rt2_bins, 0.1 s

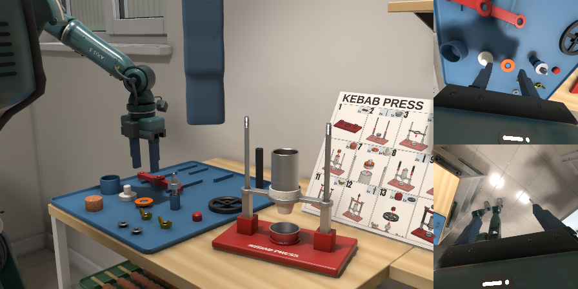R 377 -325 383, 0 0 -100, 0 -100 0, 110. L 232 484 100, 1 0 -100, 73 -69 1, 56. Base. Camera 376 -652 425, 3 97 -24, 100 -3 -2

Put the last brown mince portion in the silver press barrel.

0 128 128 128 128 128 128 0 108 125 124 128 128 128 126 128 128 128
